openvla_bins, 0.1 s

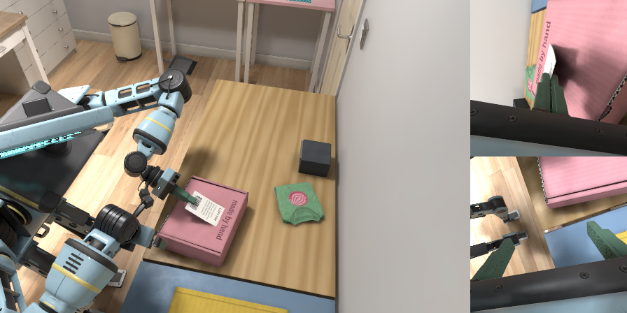R -258 232 1010, 7 38 92, 95 27 -18, 110. L -139 141 1138, 82 56 11, -44 51 74, 0. Base. Camera 1813, 4 -70 -71

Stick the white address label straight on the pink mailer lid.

128 128 128 128 128 128 254 127 129 129 128 129 127 8 128 128 128
